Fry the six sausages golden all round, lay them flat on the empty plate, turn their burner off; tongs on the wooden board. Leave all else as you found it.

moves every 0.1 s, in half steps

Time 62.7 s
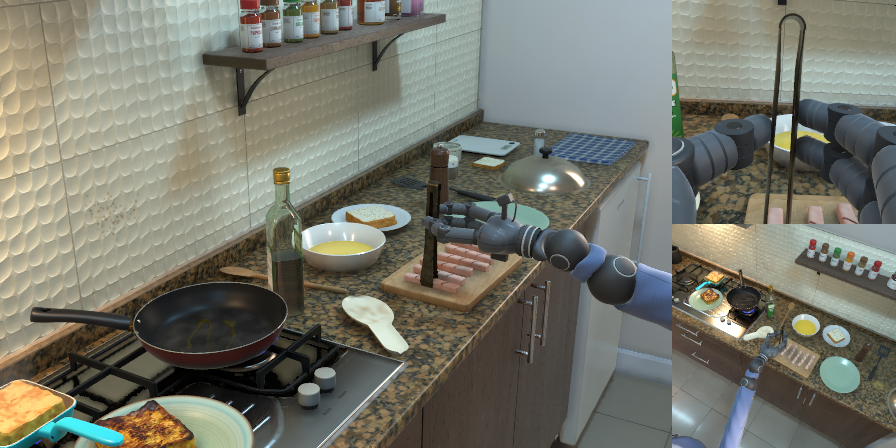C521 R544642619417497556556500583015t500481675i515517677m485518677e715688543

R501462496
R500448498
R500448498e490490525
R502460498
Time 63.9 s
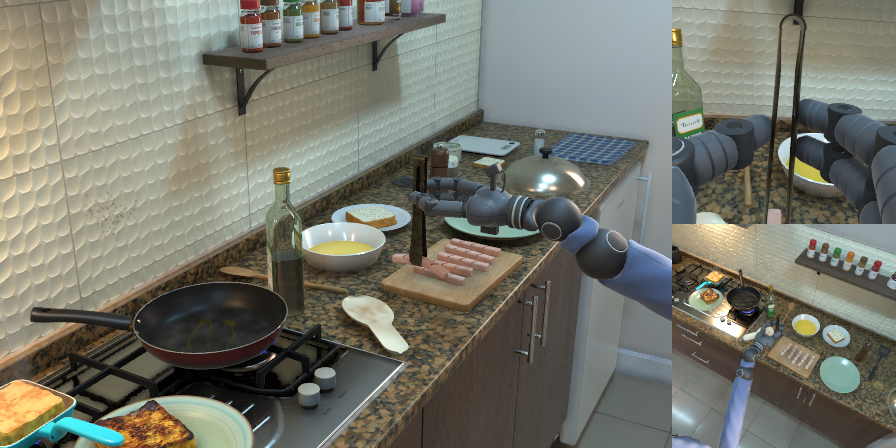C521 R535626610417501555555500583015t500481675i515517677m485518677e701687546

R428456423497496495500e411500490
R430456420497496495500
R433454418497494495500
R432454420498494498500
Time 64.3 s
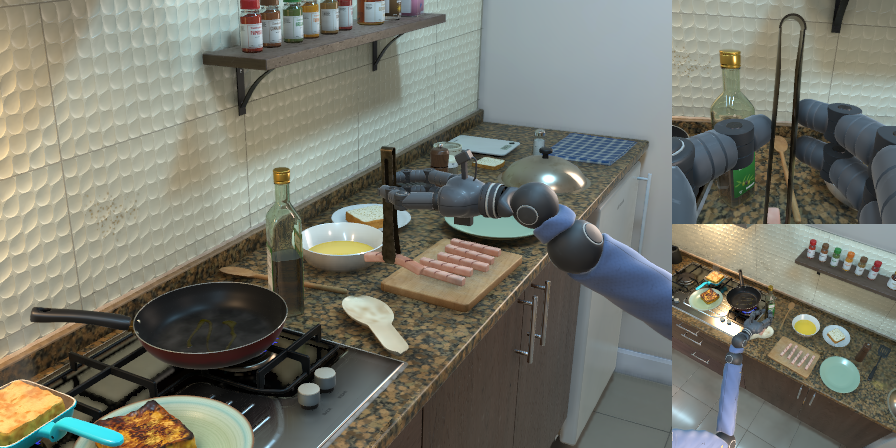C521 R520617594415506553553500585015t500481675i515517677m485518677e681687542

R433456416500494500500e415494472
R433458416e415492472
R437456417500496500500e415488470
R437456417500496500500e416484468
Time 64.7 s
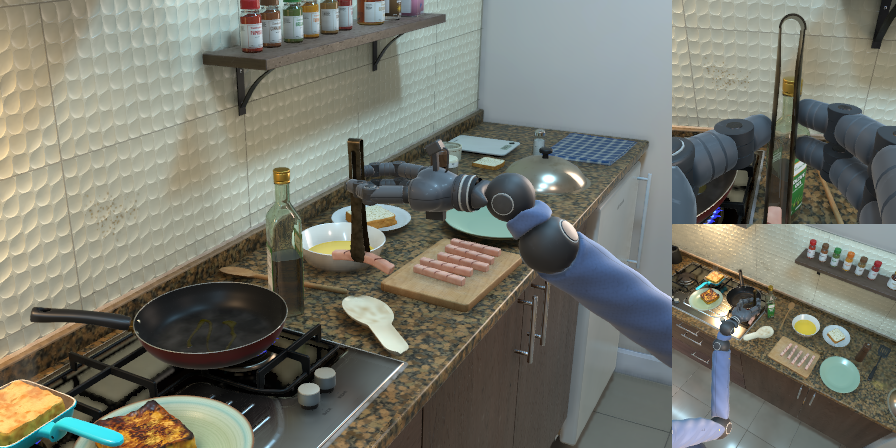C521 R507610579414506550550500586015t500481675i515517677m485518677e662686535

R435456416500496500500e416482466
R435456416502496502500e418480464
R437454415502494502500e424478463
R439456413501494504500e429476462
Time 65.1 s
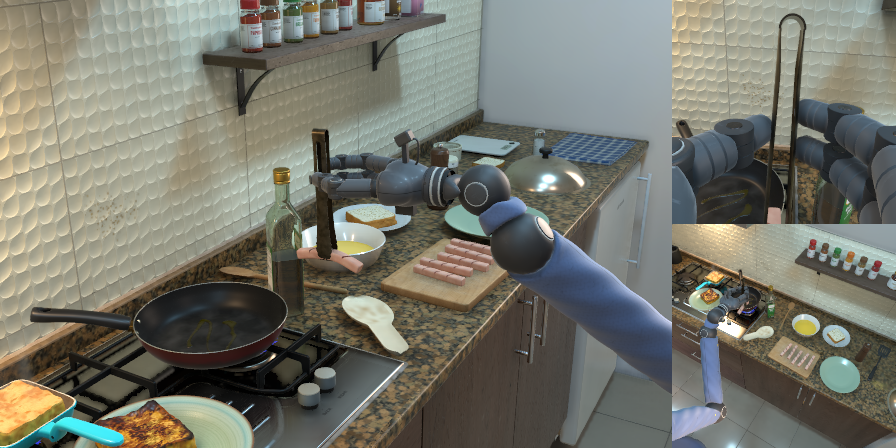C521 R491600559412505547547500588015t500481675i515517677m485518677e644681526

R444456411503496506500e433478462
R446458412505496507500e439478461
R450460420505496507500e448480465
R464470438503496506500e463484473
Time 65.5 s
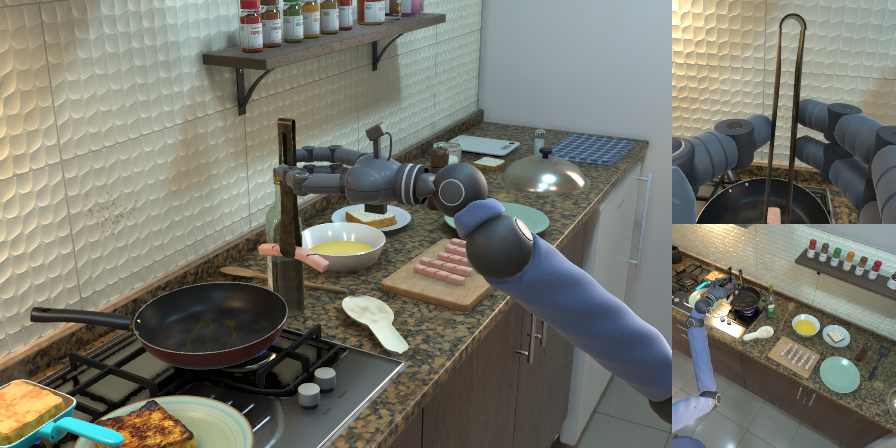C521 R479592541410500544544500590015t500481675i515517677m485518677e630677518

R479480459e478490483
R493490481
hold
R501496496
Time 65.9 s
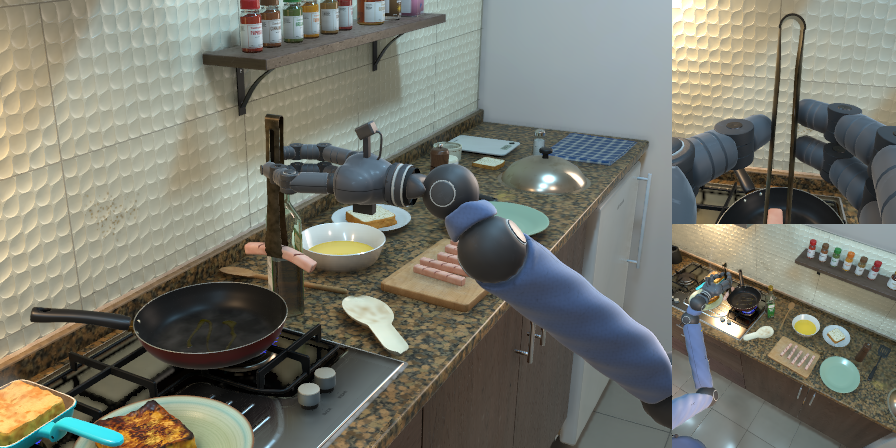C521 R476589536410498544544500590015t500481675i515517677m485518677e627675515

hold
hold
hold
hold
